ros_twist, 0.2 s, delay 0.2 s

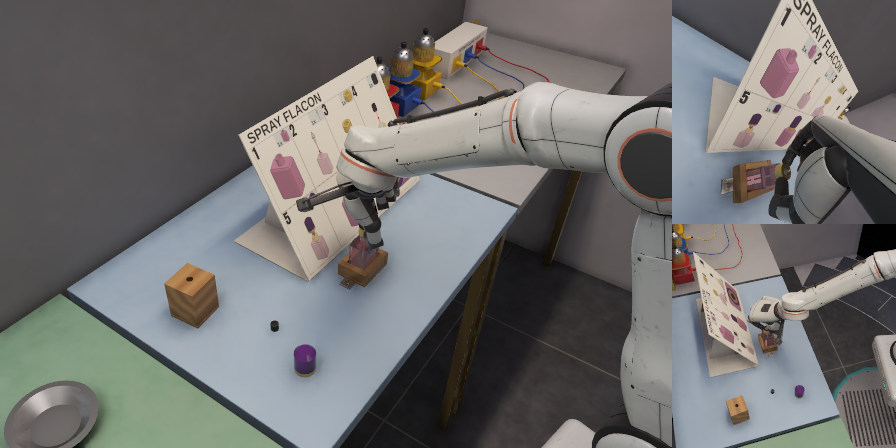R 628 -112 89, -13 -23 -96, 87 -50 0, 10, tips 24 44 154, 25 87 157, 9 64 92, -14 60 82, -31 58 74. Camera 48 522 800, 56 -53 -63, -67 -74 2

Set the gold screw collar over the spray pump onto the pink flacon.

twist: {linear: {x: 0.000, y: 0.000, z: 0.000}, angular: {x: 0.00, y: 0.00, z: 0.00}}
gripper: {position: 0.000}
thumb: {thumb_x: 0.005, thumb_y: 0.009, thumb_z: -0.003}
index: {index_x: 0.002, index_y: -0.008, index_z: -0.007}
middle: {middle_x: 0.000, middle_y: 0.000, middle_z: -0.006}
ring: {ring_x: 0.001, ring_y: 0.005, ring_z: -0.009}
little: {little_x: -0.003, little_y: 0.005, little_z: -0.006}
